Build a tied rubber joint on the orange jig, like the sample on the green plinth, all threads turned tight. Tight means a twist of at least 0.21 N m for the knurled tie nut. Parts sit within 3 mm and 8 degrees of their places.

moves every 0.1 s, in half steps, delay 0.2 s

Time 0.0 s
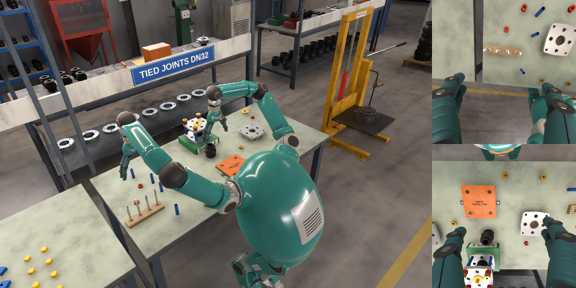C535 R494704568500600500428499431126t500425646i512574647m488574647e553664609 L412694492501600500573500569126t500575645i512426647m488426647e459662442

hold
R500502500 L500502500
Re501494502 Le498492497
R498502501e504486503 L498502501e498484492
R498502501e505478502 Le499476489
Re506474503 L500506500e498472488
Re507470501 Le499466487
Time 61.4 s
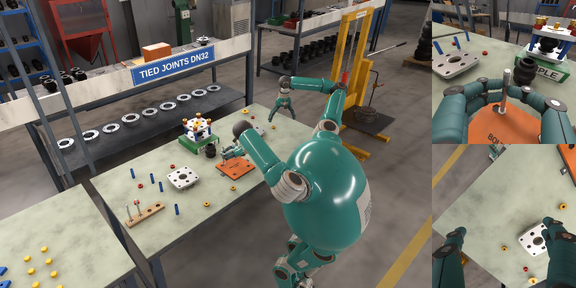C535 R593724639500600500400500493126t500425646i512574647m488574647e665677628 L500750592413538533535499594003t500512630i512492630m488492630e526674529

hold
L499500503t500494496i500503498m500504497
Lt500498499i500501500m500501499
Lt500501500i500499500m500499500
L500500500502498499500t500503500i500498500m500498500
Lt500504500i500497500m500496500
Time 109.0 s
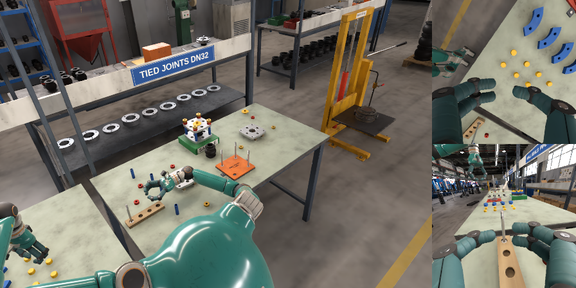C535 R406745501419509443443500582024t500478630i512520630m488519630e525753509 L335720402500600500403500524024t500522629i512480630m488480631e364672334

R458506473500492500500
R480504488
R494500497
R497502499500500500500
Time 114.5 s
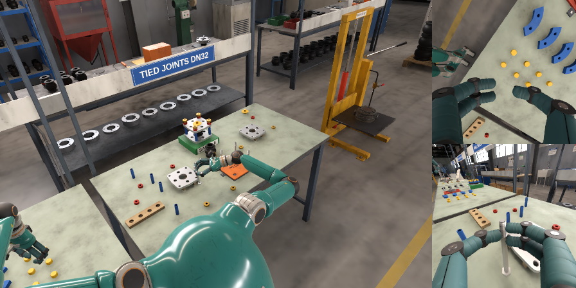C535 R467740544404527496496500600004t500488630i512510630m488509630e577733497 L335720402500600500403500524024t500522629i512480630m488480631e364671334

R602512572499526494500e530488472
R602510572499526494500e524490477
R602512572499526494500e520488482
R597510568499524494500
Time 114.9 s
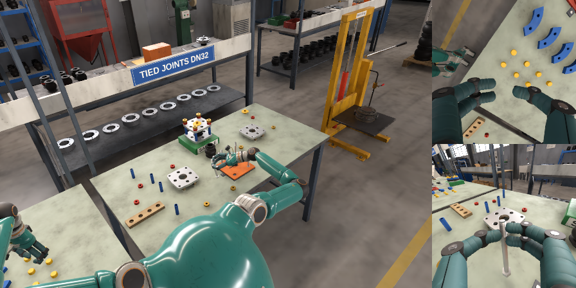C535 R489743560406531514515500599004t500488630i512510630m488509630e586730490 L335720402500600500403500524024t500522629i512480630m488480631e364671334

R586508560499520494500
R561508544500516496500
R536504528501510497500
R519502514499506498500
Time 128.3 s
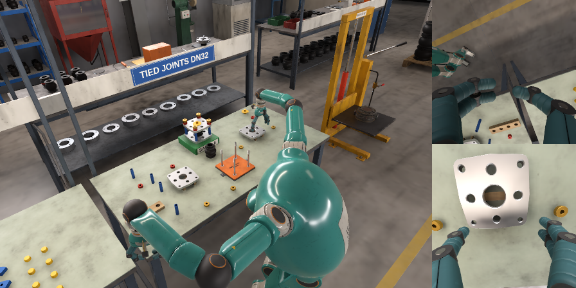C535 R563755671500600500577500564120t500431645i512568647m488568647e600689606 L438720402500600500404500473024t500522629i512480630m488480631e497671357

B498495504
hold
hold
hold
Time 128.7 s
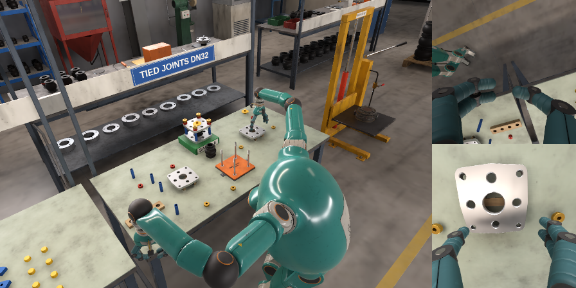C535 R562755674500600500576500565120t500431645i512568647m488568647e600689610 L441720402500600500404500472024t500522629i512480630m488480631e501671358

hold
hold
hold
Ri500501500m500501500
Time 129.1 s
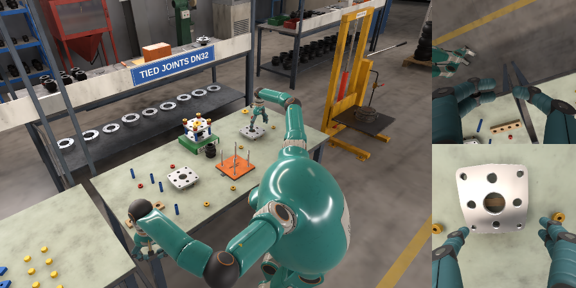C535 R562755674500600500576500565120t500431645i512568647m488568647e600689610 L441720402500600500404500472024t500522629i512480630m488480631e501671358

Rt500498500i500503500m500503500
Rt500496500i500505500m500505500
Rt500495500i500505500m500505500
Rt500496500
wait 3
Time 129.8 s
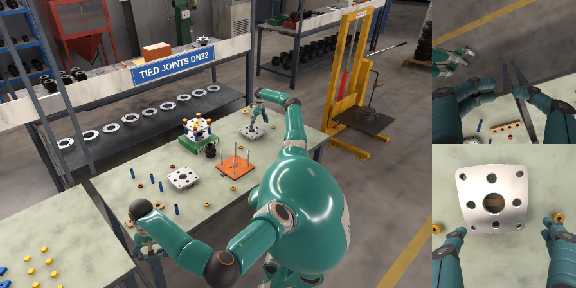C535 R562755674500600500576500565126t500425645i512574647m488574646e600689610 L441720402500600500404500472024t500522629i512480630m488480631e501671358

R506500503t500504500i500497500m500496500
R513500507500502500500t500506500i500495500m500495500
R510500506m500495500
Rt500501500i500499500m500499500
Rt500505502i500497501m500496501
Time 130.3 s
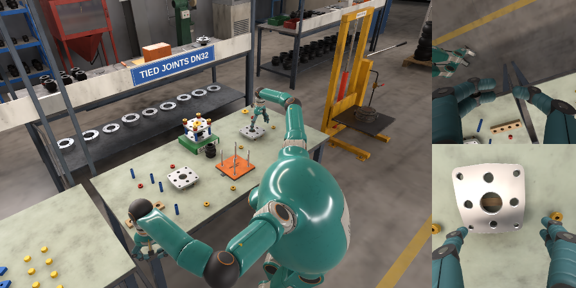C535 R564755675500600500576500565124t500429646i512570647m488570647e600689610 L441720402500600500404500472024t500522629i512480630m488480631e501671358

Rt500501501i500499501m500498501
Rt500506502i500495501m500495501
Rt500509502i500492502m500493502
Rt500510502i500492502m500492502
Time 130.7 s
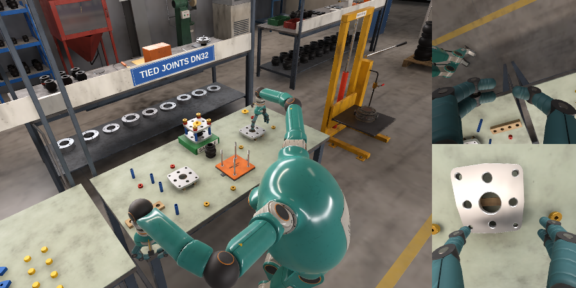C535 R564755675500600500576500565118t500432647i512568648m488567647e600689610 L441720402500600500404500472024t500522629i512480630m488480631e501671358

Rt500496498i500503499m500503499
R499504503m500506498
R488516511
R475530521
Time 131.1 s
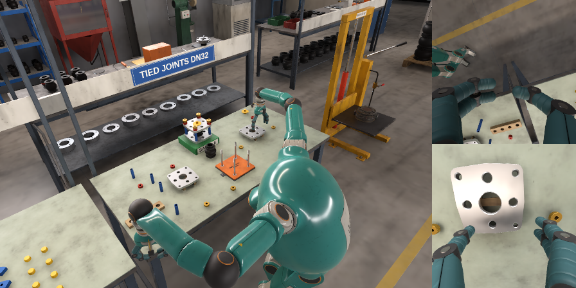C535 R564755675500600500576500565109t500437647i512563649m488563648e600689610 L441720402500600500404500472024t500522629i512480630m488480631e501671358

R466540526i500501499
R466542526
R475538516
R486532508
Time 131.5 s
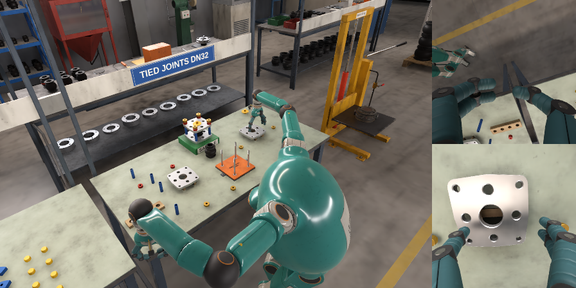C535 R559761679500600499576500564119t500431645i512568647m488568647e594701612 L441720402500600500404500472024t500522629i512480630m488480631e501671358

R497528504
R501526502
hold
R500506500
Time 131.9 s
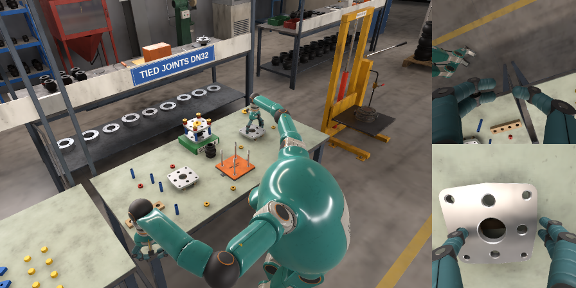C535 R556768681500600500576500565119t500431645i512568647m488568647e587708613 L442720402500600500404500472024t500522629i512480630m488480631e501671358

hold
hold
Rt500501500i500495500m500495500
hold
Ri500495500
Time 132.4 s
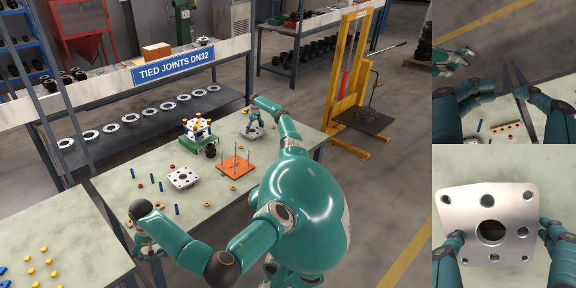C535 R556769681500600500576501565120t500431645i512568647m488568647e588708613 L442720402500600500404500472024t500522629i512480630m488480631e501671358

Ri500495500m500496500
Ri500495500m500496500
Ri500495500m500496500
Ri500501500m500496500
Rt500510502i500495501m500496501
Rt500526504i500483502m500484502
Rt500541502i500470501m500472501
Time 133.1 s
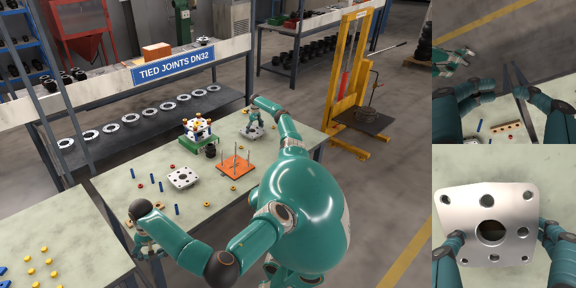C535 R556769681500600500576500564112t500431645i512560646m488560647e588708613 L441720402500600500404500472024t500522629i512480630m488480631e501671358

R501502502t500545500i500466500m500467500
Rt500545499i500465499m500466499
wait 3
R497474499
R491446491
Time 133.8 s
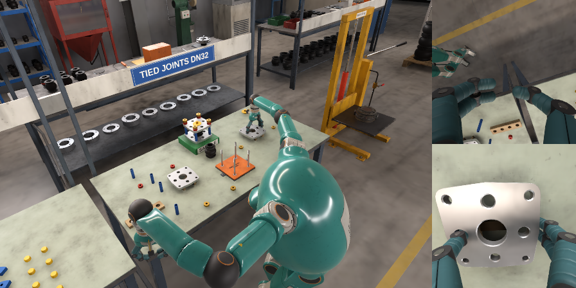C535 R556769681500600500576501565108t500434645i512559647m488559647e587708613 L441720402500600500404500472024t500522629i512480630m488480631e501671358

R470422471
R451414445
R439412427
R437422423
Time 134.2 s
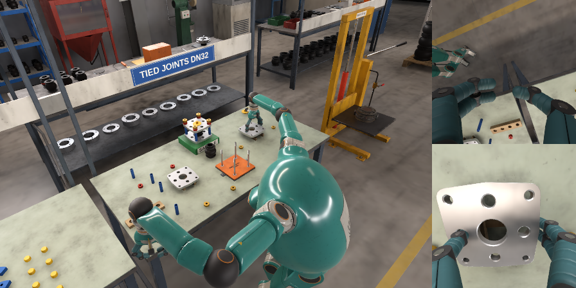C535 R554763679501600500577499564108t500435646i512560647m488560647e590704613 L441720403500600500404500472024t500522629i512480630m488480631e501671358

R440432421
R445440418
R449438416
R452436413
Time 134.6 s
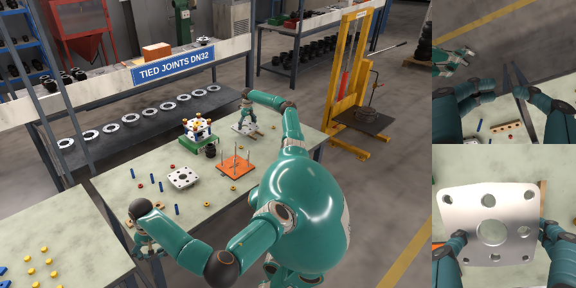C535 R540749662502600501576498565108t500435646i512559647m488559647e595694611 L441720403500600500404500472024t500522629i512480630m488480631e501671358

R459440409
R464446406
R471458402
R475466397
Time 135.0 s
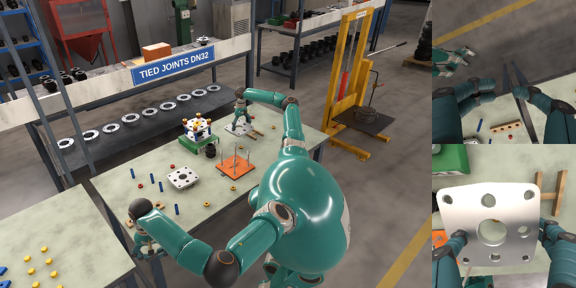C535 R530739644501600501576498565108t500435646i512559647m488560647e596686610 L441720402500600500404500472024t500522629i512480630m488480631e501671358

R482478393
R488486392
R496492390
R497496392
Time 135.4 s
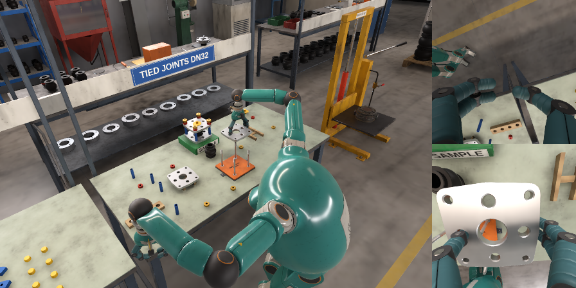C535 R525734622501600501576498565108t500435646i512559647m488560647e598677606 L441720402500600500404500472024t500522629i512480630m488480631e501671358

R502502396
R507506405
R507502430
R503498455
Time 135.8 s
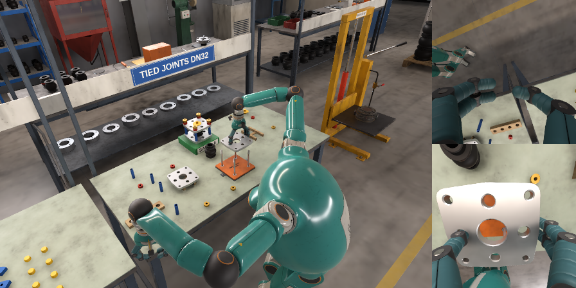C535 R525736599501600501576498565108t500435646i512559647m488559647e599668602 L441720402500600500404500472024t500522629i512480630m488480631e501671358

R499494478
R499492489
R497490495
hold
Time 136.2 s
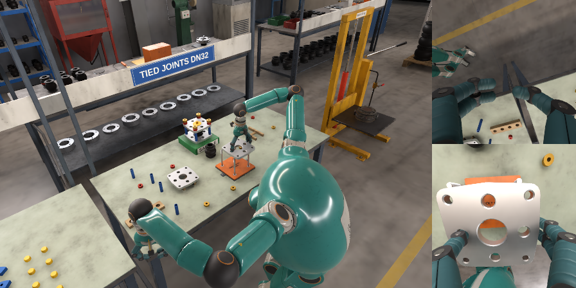C535 R527738588501600501576498565108t500435646i512559647m488560647e599667601 L441720402500600500404500472024t500522629i512480630m488480631e501671358

R498490497
R498488497497500504500
hold
hold
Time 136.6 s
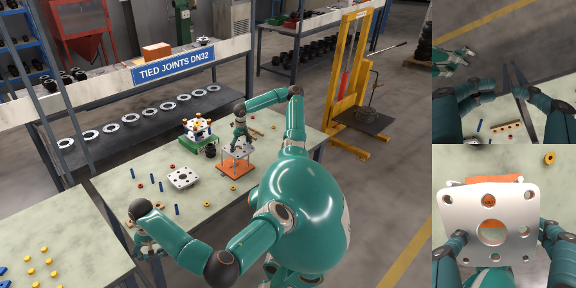C535 R527739588501600500576499565108t500435646i512559647m488560647e599667601 L441720402500600500404500472024t500522629i512480630m488480631e501671358

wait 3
R498488497
R495488496
hold
hold
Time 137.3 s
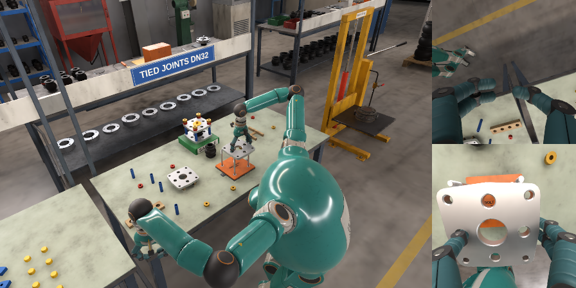C535 R527738587500600500576500565108t500435646i512559647m488560647e599666601 L441720402500600500404500472024t500522629i512480630m488480631e501671358

R499488498
hold
R492488502e495496498
R481490511497500504500e485488494
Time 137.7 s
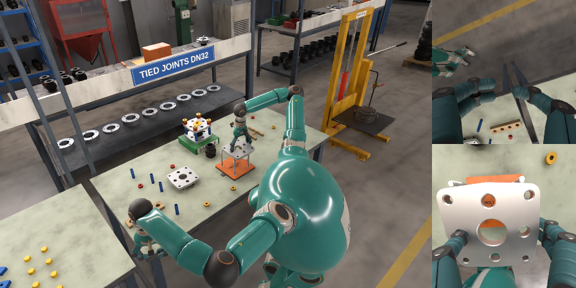C535 R527738587500600500576500565108t500435646i512559647m488560647e599667601 L441720402500600500404500472024t500522629i512480630m488480631e501671358

R476492515e478482489
R478496514e477488492
R484498509e485496497
R492498502e491502500
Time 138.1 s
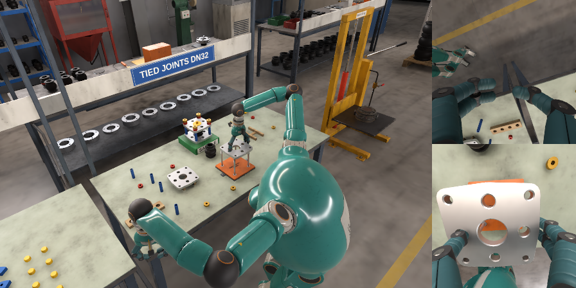C535 R523739590500600499576500565108t500435646i512559647m488560647e596664600 L441720402500600500404500472024t500522629i512480630m488480631e501671358

R497500499e497504502
R499502498e497506502
R499500498e499506503
Re500506504
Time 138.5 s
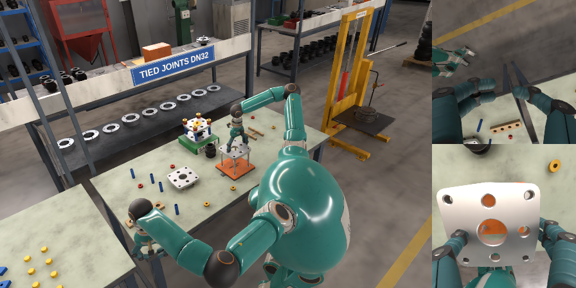C535 R522742591500600499576501565108t500435646i512559647m488560647e594663600 L441720402500600500404500472024t500522629i512480630m488480631e501671358

hold
hold
hold
R499510498
R499532498
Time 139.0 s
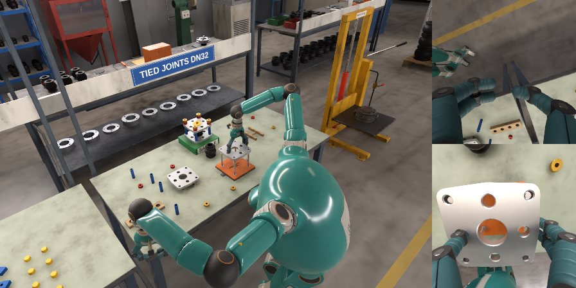C535 R522743591500600499576501565108t500435646i512559647m488560647e593663600 L441720402500600500404500472024t500522629i512480630m488480631e501671358

R501548497
R499548498
R498550497
R499550498
